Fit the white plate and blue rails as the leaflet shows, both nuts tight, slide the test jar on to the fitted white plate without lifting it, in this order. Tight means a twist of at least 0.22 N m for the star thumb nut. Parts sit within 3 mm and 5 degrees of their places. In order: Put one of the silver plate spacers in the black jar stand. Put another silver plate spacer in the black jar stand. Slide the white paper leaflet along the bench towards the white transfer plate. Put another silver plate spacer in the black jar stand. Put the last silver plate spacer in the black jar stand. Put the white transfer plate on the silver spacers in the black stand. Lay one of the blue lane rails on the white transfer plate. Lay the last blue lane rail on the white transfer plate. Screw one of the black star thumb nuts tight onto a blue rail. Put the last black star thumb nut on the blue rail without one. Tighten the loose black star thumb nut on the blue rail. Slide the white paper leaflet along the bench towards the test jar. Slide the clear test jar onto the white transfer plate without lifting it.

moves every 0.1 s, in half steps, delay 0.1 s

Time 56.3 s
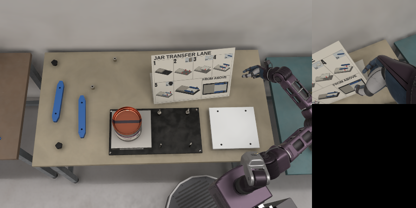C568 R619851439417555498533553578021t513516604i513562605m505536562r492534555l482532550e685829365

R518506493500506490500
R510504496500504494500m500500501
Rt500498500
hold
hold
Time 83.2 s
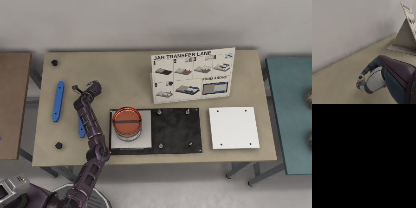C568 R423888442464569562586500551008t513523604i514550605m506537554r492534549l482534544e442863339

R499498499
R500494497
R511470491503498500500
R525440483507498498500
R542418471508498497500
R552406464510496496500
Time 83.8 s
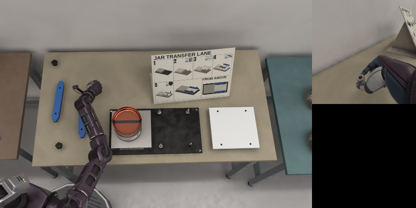C568 R425883440463569563586499552008t513524604i514550605m506538553r492534548l482534544e446863338

R561406459510496496500e577480472
R568412455511498497500t503515495m500500499r500501499l500501499e579478465
R577424449511500497500e577482458
R581432445510500498500e574484452
R587444442507500498500e572486445
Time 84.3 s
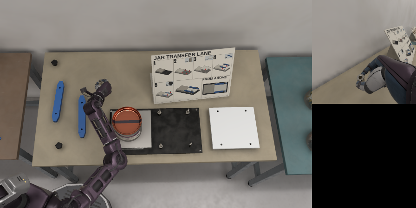C568 R439863432464564567585492553008t514524604i514550605m506538553r492535548l482534543e464859330

R591454440507500498500e570488436
R596466437507502498500e567492428
R596476435507504498500e564492422
R596486434506506500500e556492421
R598494436504506501500e551490418
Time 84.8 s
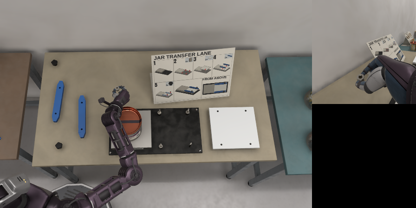C568 R465851415466560573585487550008t515524604i514551605m506537553r492535547l482535543e481856313

R599500434501508501500
R596508434501508501500t500514496r499501499
R596514434501510501500
R595518436501510501500
R595522436499512501500e524478420
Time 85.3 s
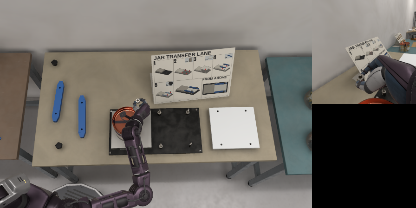C568 R490852399470558576589487544008t515524604i514551605m506537553r491536547l482535543e492854293

R594528437497512503500
R594530437497514503500
R594534437496514501500
R591536437496516501500
R589538439494518503500
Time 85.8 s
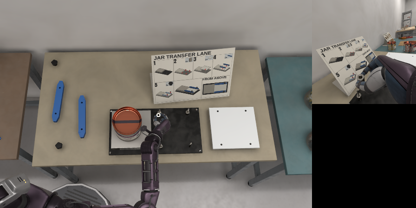C568 R515859384477559578593490535008t514524604i514551605m506537553r491536547l482535543e496849275

R591542440493520504500
R589544442492522503500
R587544442490524504500
R582542443489526503500e501490487
R573538451487526504500
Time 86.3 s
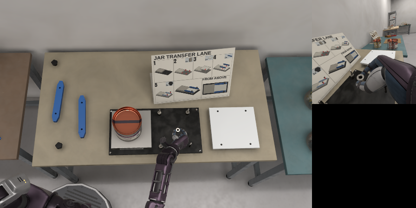C568 R538870369489563577598495519008t514524604i514551605m506537553r491536547l482535543e497846267

R561532459489524503500
R543524469490520504500
R528516480493514502500
R514506488496508501500
hold
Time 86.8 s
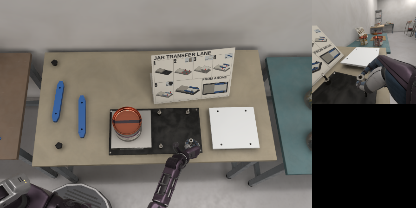C568 R553878359500569573600499501008t514524604i514551605m506537553r491536547l482535543e497846267

hold
hold
R497500500
R497504500
R497508500
R497510500
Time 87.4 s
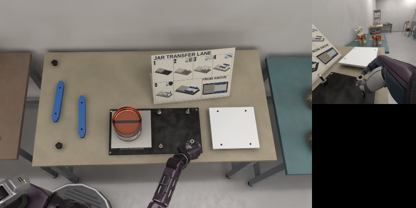C568 R553878359501569572600499500008t514524604i514551605m506537553r491536547l482535543e497846268

R497510500
R497510500
R496514499
R496520499
R497528500
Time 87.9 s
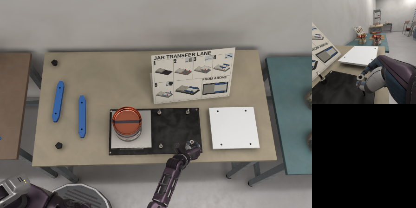C568 R553882359501569572600499500008t514524604i514551605m506537553r491536547l482535543e496848268

R497536500
R497542500
R497544500
R499540499
R497534500
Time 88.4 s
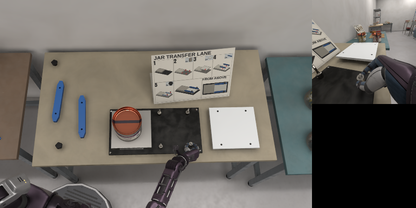C568 R553890359501569572600499500008t514524604i514551605m506537553r491536547l482535543e495852269

R499526499
R497520500
R497512500
hold
hold
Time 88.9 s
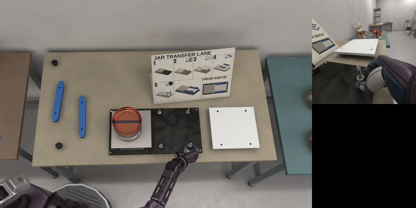C568 R553898359501569572600499500008t514524604i514551605m506537553r491536547l482535543e494856271

hold
R497500500t500507498i501492497
Rt501500500i500499500
Rt500498500i500502500
R497496497t500496500i500504500
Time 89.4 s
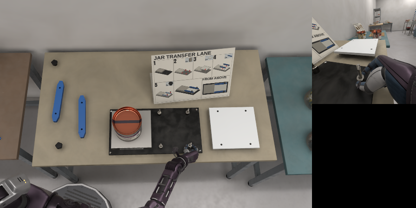C568 R553898359501569572600499500010t514522604i514551605m506537553r491536547l482535543e494856271

R497480483t500490500i500513500m500500502r500500501l500500501
R497460469t499490500i499513500m500500505r500498505l501498502
R496446463t499495500i499509500r500499504l500498504
R497446469m500500505r500499506l500499503
R498456476m500500505l500500502
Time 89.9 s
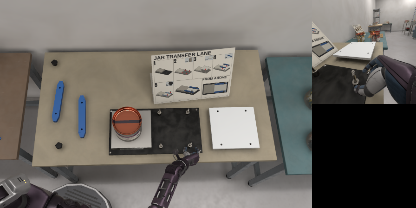C568 R553890353501569572600499499026t513513604i513565605m506537557r491535551l482533546e495850265

R498466482r500499504l500501503
R498480490m499499503
R497492497l500500501
R497498500l501500501
hold
hold
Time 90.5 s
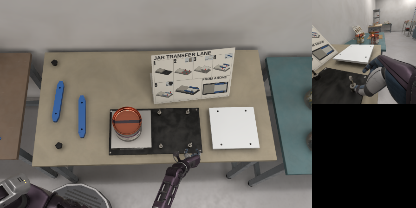C568 R553885350501569572600499500024t513514604i513564605m505536562r491534555l482534549e496844260

Ri500501500m500500501
Rt500495501i501507501m500501510r500499504l500499501
Rt500486501i501515501m499508527r500501521l501497512
Rt500479500i502518500m499532540r498522542l499506531
Rt500480498i504515498m499551533r498551542l496533540
Ri504511498m499546517r498551527l493552527
Rm500527503r500538506l495546509
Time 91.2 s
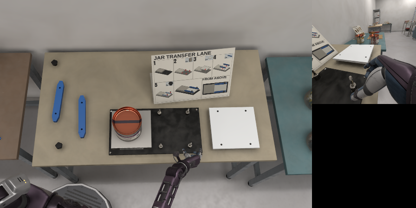C568 R553885350501569572600499500066t513495605i515584606m503562603r490550596l482538579e496844260

Rm500510499r501514499
Rr500507499l500511495
Rl500506497
hold
hold
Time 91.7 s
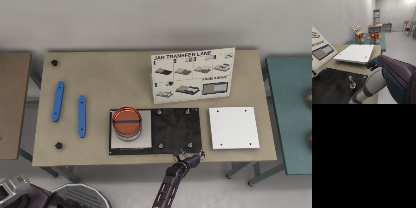C568 R553885350501569572600499500081t513489603i518587605m503590605r489589602l477586587e496844260

R497498500497498497500
R494498500494496494500
R492498500491492492500
R489496500486486489500
R486496500481482485500
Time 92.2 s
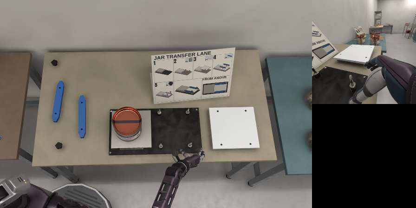C568 R553885350501572570600496502081t513489603i518588605m503590605r489590602l476588586e496844260

R483496500476478482500
R482496499473474479500
R480494498470470477500
R477494495466466472500
R476496493463462470500
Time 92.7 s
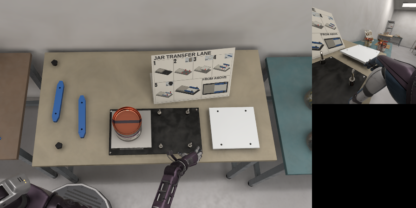C568 R549884349501584554595483524081t513489603i518588605m503590605r489590602l476588586e497841260

R476494491460458467500
R474494489457454464500
R474492489455450463500
R476492485451446461500
R476492482450444460500
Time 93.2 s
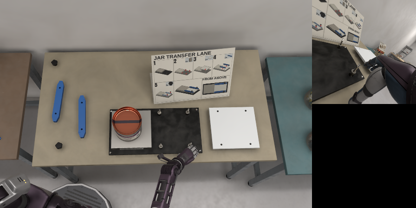C568 R544884346514596524572474564081t513489603i518588605m503590605r489590602l476588586e497837258

R476492479450440457500
R478488479448438456500
R478488479447436454500
R477486478445432456500
R478484479445430456500
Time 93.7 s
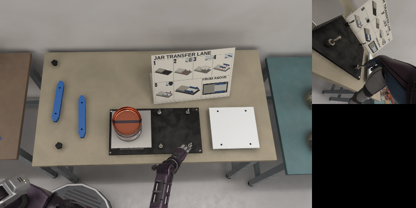C568 R540881340545589497521493597081t513489603i518588605m503590605r489590602l476588586e497833256

R478484479448428456500
R478482482448426456500
R478482482450426457500
R477482483451424459500
R476484485453426460500
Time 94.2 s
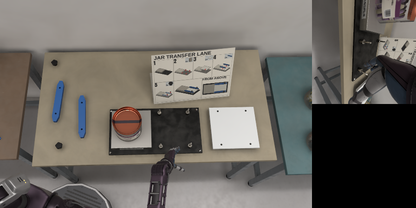C568 R536876335577563501467539586081t513489603i518588605m503590605r489590602l476588586e497828252

R474484489454426461500
R473486491455426465500
R473488491457426467500
R472490492461428468500e497490486
R470492494466432472500e495494485
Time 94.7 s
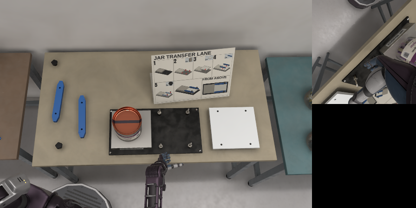C568 R530872333583543534446578532081t513489603i518588605m503590605r489590602l476588586e495824249

R469492495467434474500
R469494492470438477500
R470496493473442479500
R472496495476448482500
R473498496480452483500e497500492
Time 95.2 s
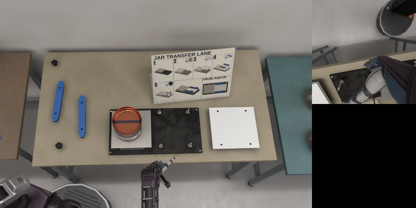C568 R522871332564540565461591482081t513489603i518588605m503590605r489590602l476588586e494821246

R474498495481456485500
R477498495484462488500
R480500495487468490500
R484500496490474493500
R486500497491480495500
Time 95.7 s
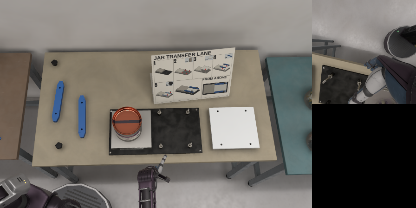C568 R516871331543545578483589458081t513489603i518588605m503590605r489590602l476588586e493820244

R490500499494488497500
hold
hold
hold
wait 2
B500497501
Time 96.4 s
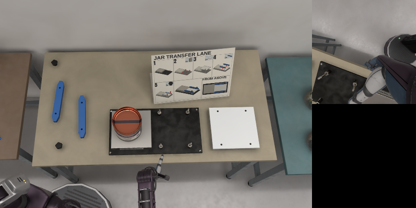C568 R514871331537547580489588453081t513489603i518588605m503590605r489590602l476588586e493819243

B500492503
R500500500 B500485505
B501479506
B501474508
B501469510
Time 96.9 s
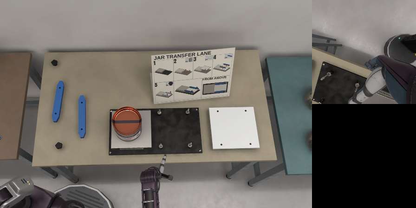C568 R519871331536547581490588453081t513489603i518588605m503590605r489590602l476588586e499819243

B501463512
B501458513
B501454515
B501451516
B501447517
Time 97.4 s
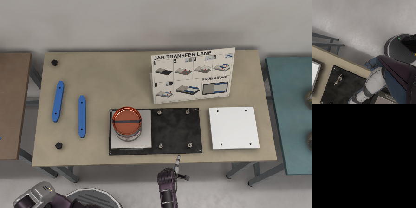C568 R536871330532547582492588453081t513489603i518588605m503590605r489590602l476588586e520819242

B502444518
B502442519
B502441519
B502440519
B502439520
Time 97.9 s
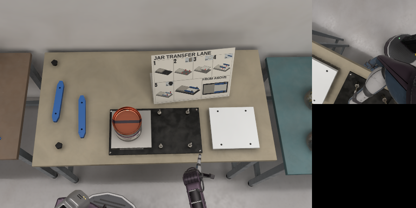C568 R560871332526547584495588453081t513489603i518588605m503590605r489590602l476588586e551819243

B502439520
B502440519
B502442519
B501443518
B501447517
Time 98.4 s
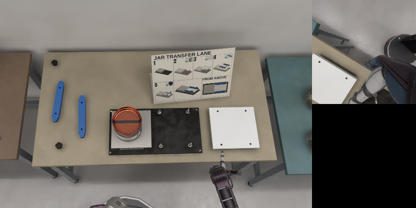C568 R587871335520547586499588452081t513489603i518588605m503590605r489590602l476588586e584819246

B501450516
B502453515
B501458514
B501462513
B501467511
